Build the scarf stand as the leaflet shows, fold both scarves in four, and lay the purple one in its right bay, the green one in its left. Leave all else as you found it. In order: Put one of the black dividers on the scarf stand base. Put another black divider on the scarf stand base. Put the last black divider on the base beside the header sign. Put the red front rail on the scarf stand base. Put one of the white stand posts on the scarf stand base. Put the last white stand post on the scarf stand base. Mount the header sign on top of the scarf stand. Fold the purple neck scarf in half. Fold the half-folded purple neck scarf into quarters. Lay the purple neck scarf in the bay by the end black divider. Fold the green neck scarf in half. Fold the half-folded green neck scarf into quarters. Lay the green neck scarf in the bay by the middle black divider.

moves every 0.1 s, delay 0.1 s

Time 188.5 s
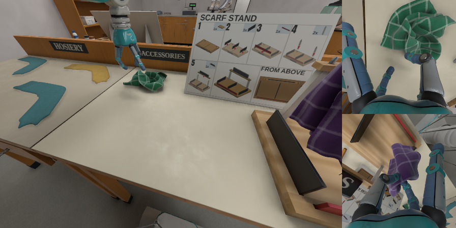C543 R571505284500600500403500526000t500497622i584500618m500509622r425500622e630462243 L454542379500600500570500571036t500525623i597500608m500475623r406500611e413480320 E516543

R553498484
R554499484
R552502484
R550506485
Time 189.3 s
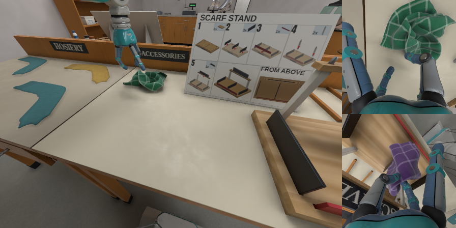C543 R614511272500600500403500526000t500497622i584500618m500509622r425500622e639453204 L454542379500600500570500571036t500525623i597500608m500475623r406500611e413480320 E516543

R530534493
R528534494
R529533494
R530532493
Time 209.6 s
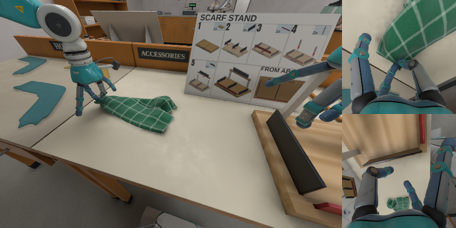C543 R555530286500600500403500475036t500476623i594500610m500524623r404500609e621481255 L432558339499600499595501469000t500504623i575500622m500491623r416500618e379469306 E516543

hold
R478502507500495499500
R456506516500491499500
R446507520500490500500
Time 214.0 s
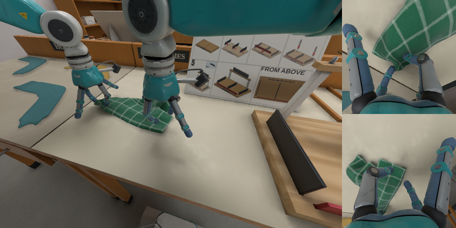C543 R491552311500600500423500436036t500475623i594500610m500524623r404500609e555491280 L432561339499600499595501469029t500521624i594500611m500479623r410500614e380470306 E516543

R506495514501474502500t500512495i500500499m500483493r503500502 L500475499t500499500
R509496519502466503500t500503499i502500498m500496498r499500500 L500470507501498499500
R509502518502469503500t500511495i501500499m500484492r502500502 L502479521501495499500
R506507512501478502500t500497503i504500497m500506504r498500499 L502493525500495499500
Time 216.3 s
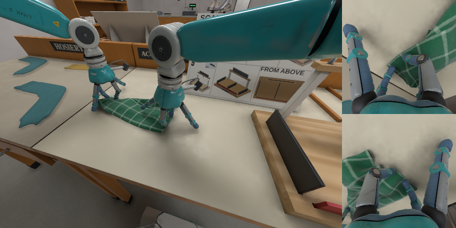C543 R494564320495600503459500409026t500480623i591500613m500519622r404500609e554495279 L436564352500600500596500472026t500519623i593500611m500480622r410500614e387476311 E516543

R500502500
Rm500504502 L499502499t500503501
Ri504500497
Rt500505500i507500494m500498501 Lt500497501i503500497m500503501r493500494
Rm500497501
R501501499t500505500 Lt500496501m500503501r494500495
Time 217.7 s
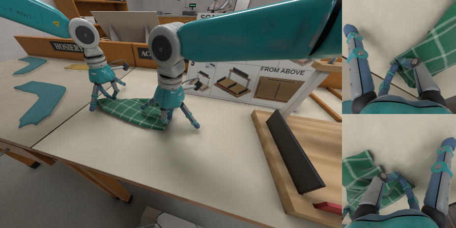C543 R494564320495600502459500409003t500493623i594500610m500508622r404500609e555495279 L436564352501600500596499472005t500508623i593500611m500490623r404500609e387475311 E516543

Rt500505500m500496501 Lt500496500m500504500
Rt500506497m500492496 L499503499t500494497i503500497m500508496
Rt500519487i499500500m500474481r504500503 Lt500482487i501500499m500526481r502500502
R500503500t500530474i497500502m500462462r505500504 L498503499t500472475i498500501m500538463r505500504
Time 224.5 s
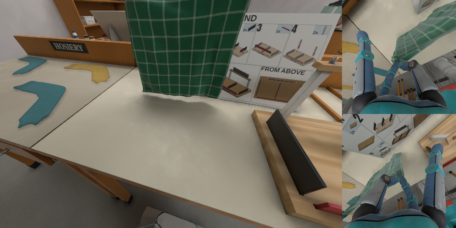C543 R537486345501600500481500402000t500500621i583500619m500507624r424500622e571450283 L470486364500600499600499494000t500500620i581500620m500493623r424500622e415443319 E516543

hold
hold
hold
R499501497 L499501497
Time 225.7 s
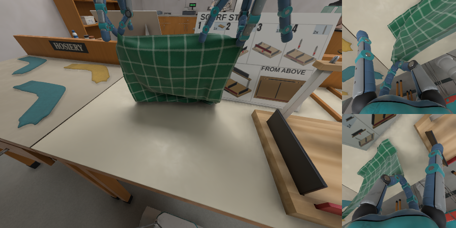C543 R531511321501600501481501402000t500500621i583500619m500507624r424500622e588466280 L464510341500600499600500494000t500499620i581500620m500492624r424500622e398450316 E516543

R490535461t500526476 L490534461
R489536461500499501500 L489535461
R489535462 L489535462
R490535462 L490534461
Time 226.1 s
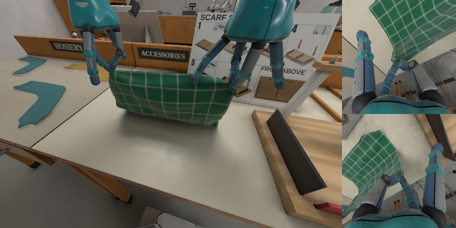C543 R527527304500600501481501402000t500501620i583500619m500507624r424500622e593477277 L460526325500600499600500494000t500499620i581500620m500492624r424500622e391455313 E516543

R489535461 L490534461
R489535461 L489535461
R489535461 L489535461
R490534462 L490534462e498524498
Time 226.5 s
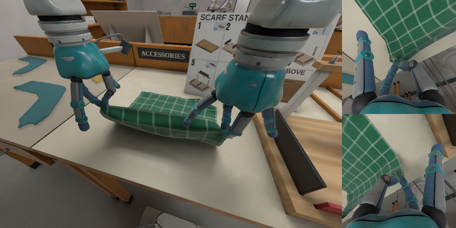C543 R522543288500600501481501402000t500501620i583500619m500507624r424500622e593488274 L455542308500600499600500494000t500499620i581500620m500492624r424500622e387463312 E516543

R492531468 L492530468e500521499
R494527474 L493527473
R495523480 L494523479
R495519484 L496519485
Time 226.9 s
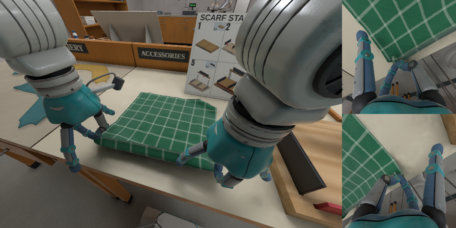C543 R519556275500600500481500402000t500501620i583500619m500507624r424500622e591498271 L452555295500600499600500494000t500499620i581500620m500492624r424500622e386473311 E516543

R497513489 L497513490
R499507494 L498507494
hold
R500500499 L500500499
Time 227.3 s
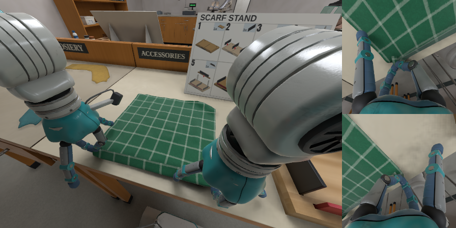C543 R518562271500600500481500402000t500501620i583500619m500507624r424500622e590503269 L451561291500600499600500494000t500499620i581500620m500492624r424500622e386479310 E516543

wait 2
Rt500525476m500459455 Lt500476478m500540457
Rt500516486i504500497m500467470r495500498 Lt500485487m500531471r495500498
Rt500495498i507500495m500491491r486500492 Lt500505499i509500494m500508491r488500494
Rt500482502i512500491m500512499r484500490 Lt500519503i514500490m500489499r482500489
Rt500478503m500516500r486500490 Lt500523504m500485500r486500490
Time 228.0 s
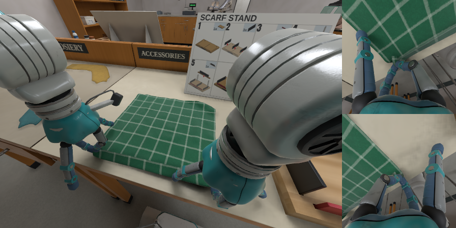C543 R518562271500600500481500402000t500500620i583500619m500507624r422500621e590503269 L451561291500600499600500494000t500500620i582500620m500492623r422500621e387479310 E516543

Rt500479503m500517501r490500493 Lt500522504i507500494m500483502
Rt500491501m500509501r494500495 Lt500509501i505500495m500491501
Rt500499500i503500497m500503500 Lt500501500i503500497m500497500r497500497
Ri502500498 Lm500501500
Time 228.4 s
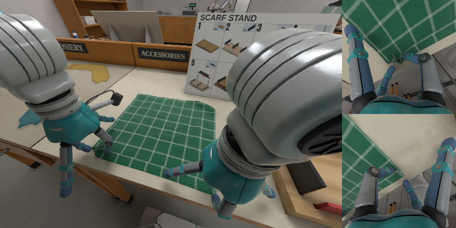C543 R518562271500600500481500402033t500476623i594500610m500522623r405500610e590503269 L451561291500600499600500494034t500524623i592500612m500477623r408500612e387479310 E516543

Rm500499500 Lt500498500
Ri503500498 Lr494500495
hold
Ri502500498
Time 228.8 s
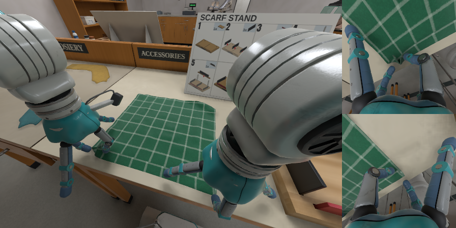C543 R518562271500600500481500402031t500478623i595500609m500522623r404500608e590503269 L451561291500600499600500494030t500522623i592500612m500478623r407500611e387479310 E516543

R500496500t500495500m500505500 L500496500t500505500m500495500r498500498
R500484500t500491500m500509500 L500484500t500509500m500491500
R500472503 L500473502500498500500
R503475517500501499500 L501475510500487500500
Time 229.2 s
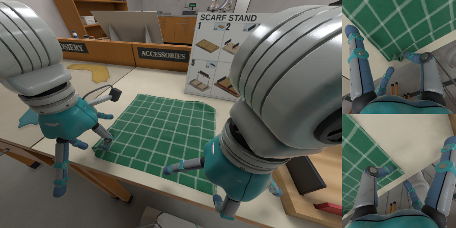C543 R518557272500600500481500402042t500472623i597500608m500527623r404500608e590502269 L451557292500600499600500494041t500528623i592500612m500473623r405500609e386478310 E516543

R506484534500503499500 L503483519500475500500r498500498
R509492547500504500500 L504492526500466501500e499493501
R510498552500504500500 L505497530500461501500e502497502
R510503549500504500500 L506499532500458500500e502501501
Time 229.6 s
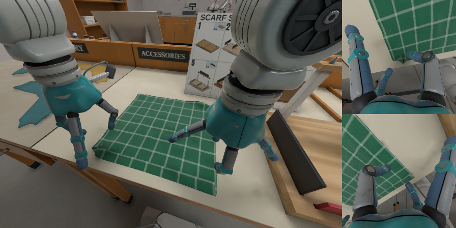C543 R521552287501600500477500403048t500469623i597500608m500531623r404500608e591495272 L452551301500600499594500534048t500531623i592500612m500469623r405500610e385472310 E516543

R508506540500503500500 L505499532500458500500
R504509523 L505499532500459501500
R502511507 L505500531501460501500
R501507499 L504504526501466500500
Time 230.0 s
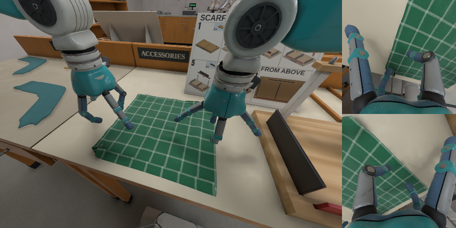C543 R523556301501600499473500404048t500469623i597500608m500531623r404500608e589493274 L454551315500600499557501582048t500531623i592500612m500469623r405500610e386474310 E516543

L503509520501473500500
R499499499 L502510511500485500500
L501509503500495500500
L500505500
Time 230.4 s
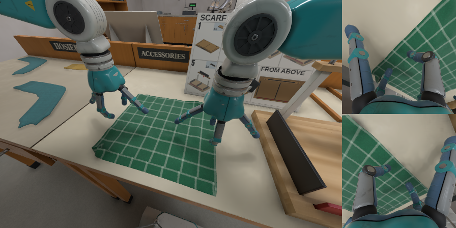C543 R523557301501600500473500404048t500469623i597500608m500531623r404500608e589494273 L456555322500600499527501596048t500531623i592500612m500469623r405500610e388477311 E516543

hold
hold
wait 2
R500504499 L499504498
R499514500 L499514497
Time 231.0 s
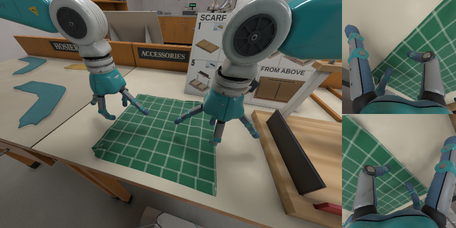C543 R523557301501600500473500404048t500469623i597500608m500531623r404500608e589494273 L456556322500600500527500596048t500531623i592500612m500469623r405500610e389478311 E516543

R499518500 L499519498
R499516500 L499516499
R500511499 L499511499
R500506499 L500506499
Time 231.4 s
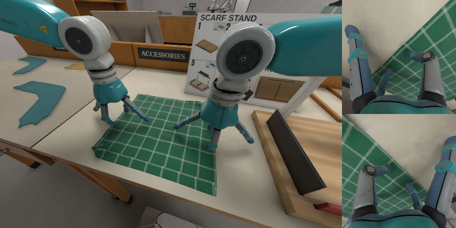C543 R523563302501600500473500404048t500469623i597500608m500531623r404500608e588498272 L455562322500600500527500596048t500531623i592500612m500469623r405500610e389482311 E516543

L500503499
Rt500504499i498500502m500495499r501500502 L500503499
R501503499t500509498i495500504m500488497r503500503
R501502499t500513496m500482495r505500504 L500503499
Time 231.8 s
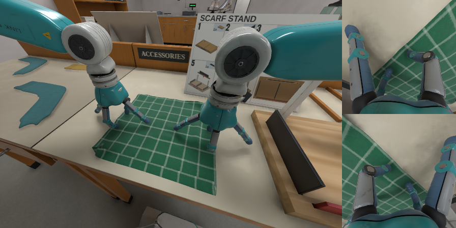C543 R523564302500600500473500404046t500470622i596500608m500529622r404500608e588498273 L455565322500600500527500596047t500530623i592500612m500469622r405500610e390484311 E516543

Ri495500504m500487496r507500506 Lm500500501
Rt500504500i495500504m500495500r507500505 L500502499i504500496r498500499
R500500500t500510497i495500504m500488495r503500502 Lt500491498i503500497m500513497r500500499
R500501500t500519490i494500504m500476484 Lt500479492i501500499m500529487r502500502
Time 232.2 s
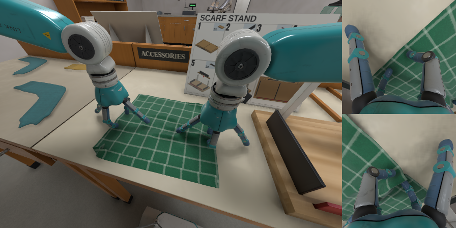C543 R523565302501600500473500404019t500482619i591500613m500514618r412500615e588498272 L455565322500600500527500596047t500530623i592500612m500470623r405500610e390483311 E516543

Rt500523485i494500504m500470476r503500502 Lt500469483i498500501m500541473r505500504
R499500499t500518489i494500504m500477483r505500503 Lt500473483i497500503m500535474r505500504
R500500499i494500503 Lt500483491i496500503m500520487r505500504
R500501499t500517489m500478483 L500500499t500486492m500518489r505500504
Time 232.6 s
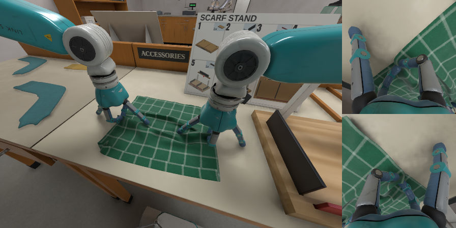C543 R523566302500600500473500404000t500491616i584500618m500504613r414500617e588499272 L455565322500600500527500596000t500509614i588500615m500496611r409500613e390484311 E516543

R501502499t500520486i497500502m500476480r505500503 L500501500t500484490i498500501m500520487r506500504
Rt500522485i496500502m500475479r505500503 L500502500t500479486i498500502m500524482
Rm500474479 L500503499t500478486i497500502m500524482r505500503
Rt500523484i498500501m500473478 Lt500477484m500525480r506500503
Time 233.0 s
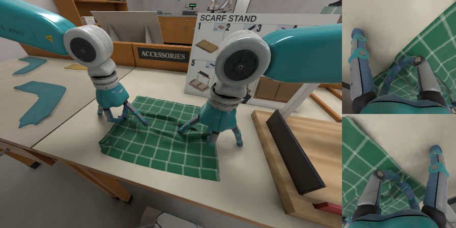C543 R523565302500600500473500404000t500491618i579500620m500504615r417500618e588499272 L456566322500600500527500596000t500509618i586500617m500497613r415500617e390484311 E516543

R501503499t500524483i498500501m500472476 L499503499t500476483i499500500m500527478r506500503
R501503499t500525482m500471475 Lt500475482m500528477
R501503499t500525481i499500500m500470474 Lt500475481m500529476r505500502
Rt500525480m500470473r502500501 Lt500474480m500530474
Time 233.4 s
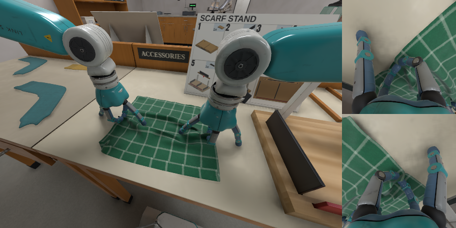C543 R523565302500600501473501404000t500492620i576500622m500504617r419500620e588498272 L456565322500600501527499596000t500508620i581500620m500496616r421500620e390484311 E516543

Rt500526479i499500500m500469471 L499504500t500474479m500530473
hold
Lt500474478m500530472
Rt500526478m500469470r501500500 Lm500531471
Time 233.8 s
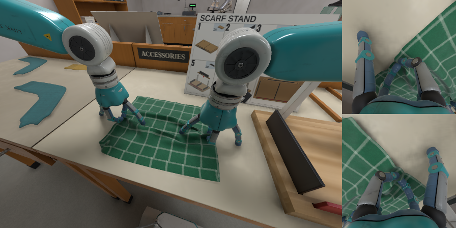C543 R523565302500600500473501404000t500492621i575500622m500504618r421500620e588498273 L456565322500600500527500596000t500507621i581500620m500496617r424500621e390484311 E516543

hold
Rr502500501
Rr503500501
hold
R501501499 L499502499
R500490499 L499491499
R500476498r502500501 L499476499t500474477
R498461494 L498460495
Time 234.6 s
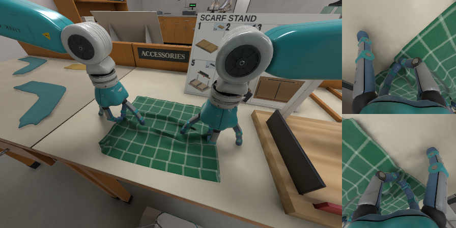C543 R523563302501600500473500404000t500492621i575500622m500504618r424500621e588497272 L455564322500600500527500596000t500507621i581500620m500497617r424500621e389483311 E516543

R497451490 L497450490
R496447488 L497446487
R495446487 L497445487
R495446487 L496445486e492467496
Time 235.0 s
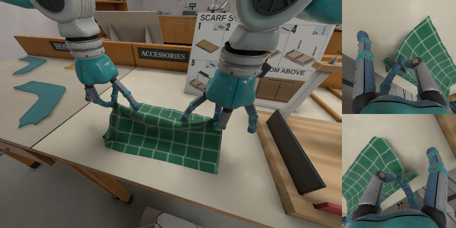C543 R522544298501600500474500404000t500492621i575500622m500504618r425500622e591489275 L455544318500600500527500596000t500508621i581500620m500497617r424500621e385472310 E516543

R496447487 L496446486
R496454488 L497453488
R497465491e498477505 L498465491
R498481495e500483503 L499481495
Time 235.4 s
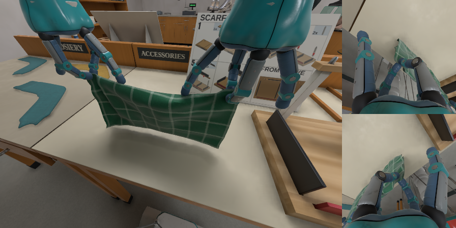C543 R521523293501600500474501404000t500492621i575500622m500504618r425500622e591478278 L453522313500600500527500596000t500508621i581500620m500497617r424500621e382459308 E516543

hold
R500499500 L500499500
hold
hold
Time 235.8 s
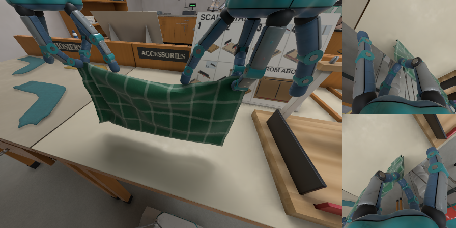C543 R520518292501600500474500403000t500492621i575500622m500504618r425500622e590473279 L453517312500600500527500596000t500508621i581500620m500497617r424500621e381457307 E516543

hold
hold
hold
hold
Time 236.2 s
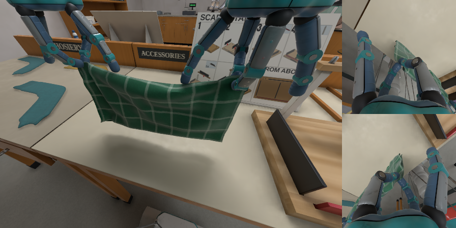C543 R520518292501600500474500403000t500492621i575500622m500504618r425500622e590473279 L453517312500600500527500596000t500508621i581500620m500497617r424500621e381457307 E516543

hold
hold
hold
hold
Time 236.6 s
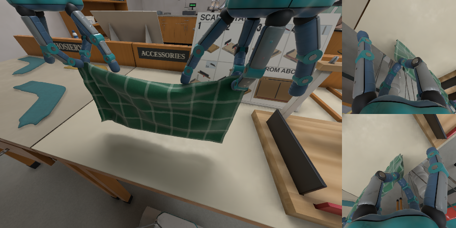C543 R520518292501600500474500403000t500492621i575500622m500504618r425500622e590473279 L453517312500600500527500596000t500508621i581500620m500497617r424500621e381457307 E516543

hold
hold
hold
hold
